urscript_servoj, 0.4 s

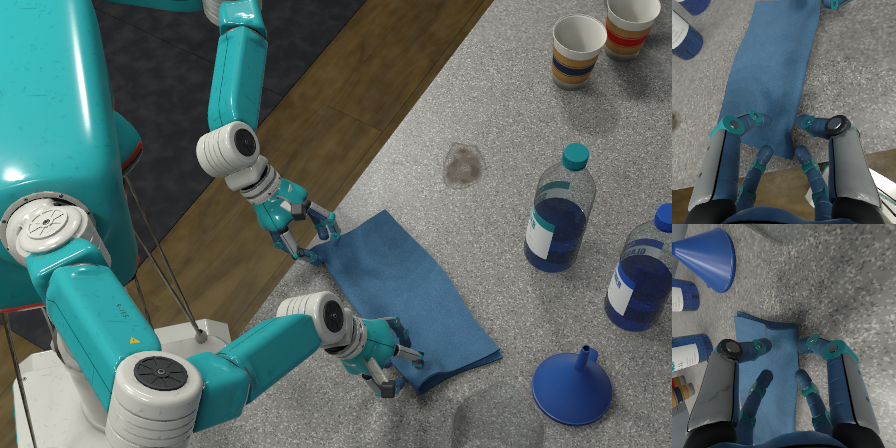R joints 103 96 -122 126 -128 38 99, 463 -414 51, 59 0 -81, -71 48 -52, 41, tips 0 -27 123, 27 0 123, 0 27 123, -27 0 123. L joints 93 3 -80 93 -134 71 8, 392 -194 56, 52 -40 -76, -39 -90 21, 40, tips 0 27 123, 27 0 123, 0 -27 123, -27 0 123. Torso joints 448. Camera 213 -1125 1468, 12 56 -82, 97 -23 -1
servoj([1.7902, 1.6755, -2.1283, 2.1918, -2.2277, 0.6682, 1.7301]) # right
rq_move(173) # right
set_thumb([0.000, -0.027, 0.123]) # right
set_index([0.027, 0.000, 0.123]) # right
set_middle([0.000, 0.027, 0.123]) # right
set_ring([-0.027, 0.000, 0.123]) # right
servoj([1.6165, 0.0559, -1.4041, 1.6254, -2.3344, 1.2456, 0.1436]) # left
rq_move(173) # left
set_thumb([0.000, 0.027, 0.123]) # left
set_index([0.027, 0.000, 0.123]) # left
set_middle([0.000, -0.027, 0.123]) # left
set_ring([-0.027, 0.000, 0.123]) # left
set_torso([0.448])

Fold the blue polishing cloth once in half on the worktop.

servoj([1.9583, 1.8393, -2.0269, 2.2690, -1.9141, 0.8526, 1.4585]) # right
servoj([1.7254, 0.1333, -1.2711, 1.7454, -2.1978, 1.3638, 0.1351]) # left
